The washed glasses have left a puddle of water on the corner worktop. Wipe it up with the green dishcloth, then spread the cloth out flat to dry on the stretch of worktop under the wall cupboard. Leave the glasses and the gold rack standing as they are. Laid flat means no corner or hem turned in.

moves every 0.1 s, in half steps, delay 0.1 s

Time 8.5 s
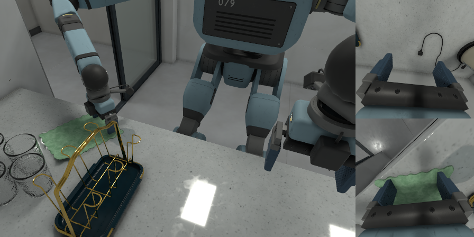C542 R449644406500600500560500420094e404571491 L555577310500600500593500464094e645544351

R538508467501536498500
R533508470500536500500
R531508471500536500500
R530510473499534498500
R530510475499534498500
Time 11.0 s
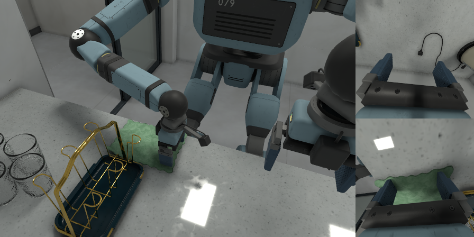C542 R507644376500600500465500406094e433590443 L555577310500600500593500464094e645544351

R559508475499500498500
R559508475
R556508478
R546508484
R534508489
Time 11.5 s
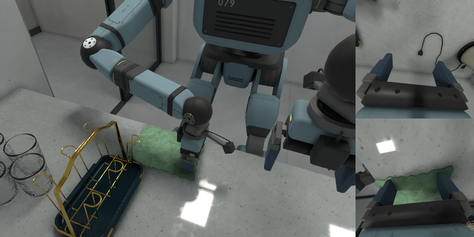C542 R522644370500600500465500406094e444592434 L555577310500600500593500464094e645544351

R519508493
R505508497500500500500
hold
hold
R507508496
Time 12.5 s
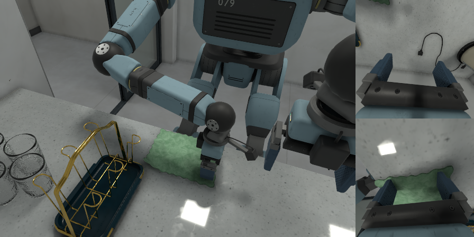C542 R535644364500600500465500407094e454593427 L555577311500600500593500464094e645544351

R581510454
R580508451
R580508450
R579510447
R580510450
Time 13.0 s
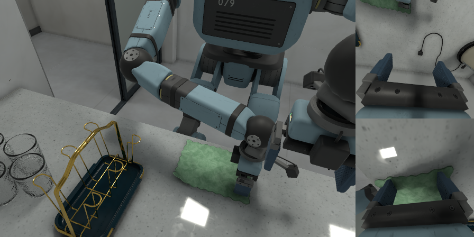C542 R559644350500600500464500407094e482591414 L555577311500600500593500464094e645544351

R580508451
R574508456
R559508466
R541508478
R522508489
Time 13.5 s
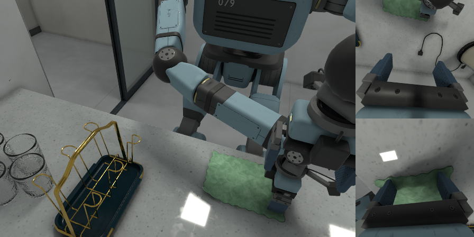C542 R575644341500600500464500407094e502587410 L555577311500600500593500464094e645544351

hold
hold
R500484500
R491460502
R459452512
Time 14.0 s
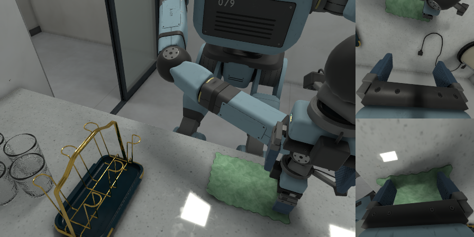C542 R576639340500600500465500406094e503585409 L555577310500600500593500464094e645544351

R425462525
R402480531
R398492532e393512527
R397498534
R398502532
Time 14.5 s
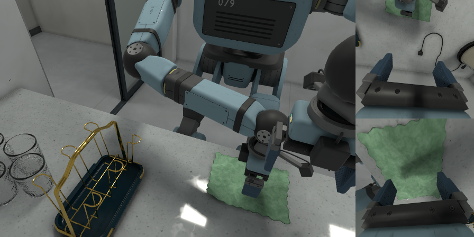C542 R554634347500600499465500406094e480585412 L555577310500600500593500464094e645544351

R413518528
R436536522
R464544511
R489542503500500500500
R499530502
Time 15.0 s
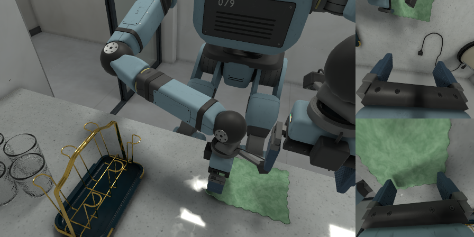C542 R536641353501600500465500406094e462589420 L555577310500600500593500464094e645544351

R499518502
R500510500
hold
hold
R500488500
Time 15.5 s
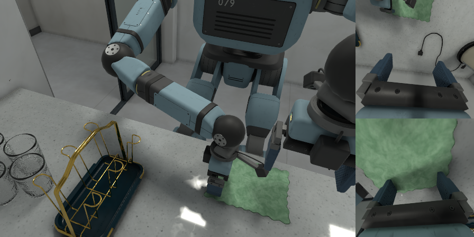C542 R536644353501600500465500406094e463590421 L555577311500600500593500464094e645544351

R499462502
R505434514
R512422530
R519432551
R527448568e483496508
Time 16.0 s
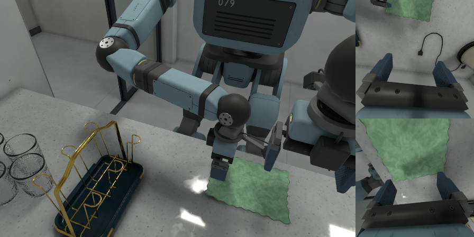C542 R539628360501600499465499406094e458584420 L555577310500600500593500464094e645544351

R531458577
R532462581
R532464581
R532466579
R526472563502500501500
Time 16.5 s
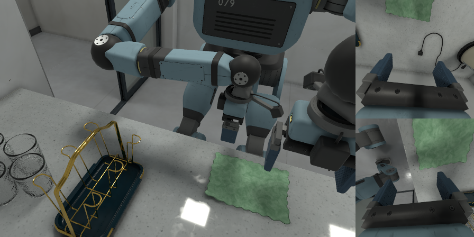C542 R547617382500600499465499406094e456584422 L555577310500600500593500464094e645544351

R519480545e502486494
R510490524e500484494
hold
hold
hold
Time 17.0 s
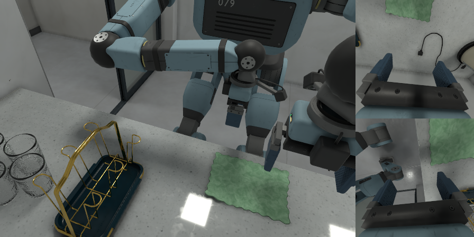C542 R550614388500600500465500406094e456582421 L555577310500600500593500464094e645544351

hold
hold
hold
hold
hold
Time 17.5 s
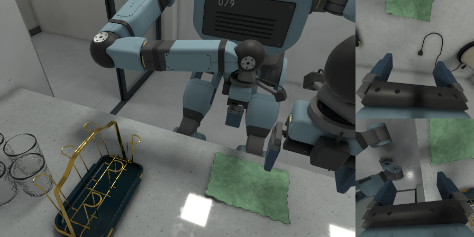C542 R550614388500600500465500406094e456582421 L555577310500600500593500464094e645544351

hold
hold
hold
hold
hold
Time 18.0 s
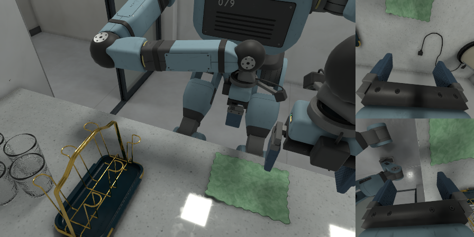C542 R550614388500600500465500406094e456582421 L555577310500600500593500464094e645544351

hold
hold
hold
hold
hold
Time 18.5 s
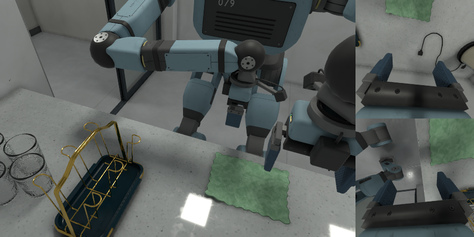C542 R550614388500600500465500406094e456582421 L555577310500600500593500464094e645544351

done
